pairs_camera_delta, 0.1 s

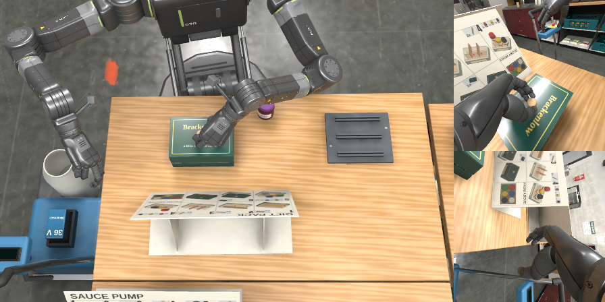R -396 64 1463, -27 68 68, 77 57 -27, 60, tips 15 9 125, 24 84 125, 6 84 125, -10 41 66, -21 39 59. L -76 -51 1558, -36 12 93, 51 -80 30, 15, tips 15 -31 124, 24 -61 125, 6 -62 125, -10 -43 56, -22 -42 51. Base. Camera 1530, -5 -37 -93

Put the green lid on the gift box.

R: position x=+0 y=+0 z=+0 grip=+1 thumb thumb_x=+0 thumb_y=+0 thumb_z=+0 index index_x=+0 index_y=+0 index_z=+0 middle middle_x=+0 middle_y=+0 middle_z=+0 ring ring_x=+0 ring_y=+0 ring_z=+0 little little_x=+0 little_y=+0 little_z=-1 | L: position x=+0 y=+2 z=+5 grip=-15 thumb thumb_x=+2 thumb_y=-19 thumb_z=-6 index index_x=-2 index_y=+8 index_z=-3 middle middle_x=+0 middle_y=+10 middle_z=-4 ring ring_x=+0 ring_y=+1 ring_z=+0 little little_x=+1 little_y=+0 little_z=+0 | base forward=+0 left=+0 turn_left=+0.0
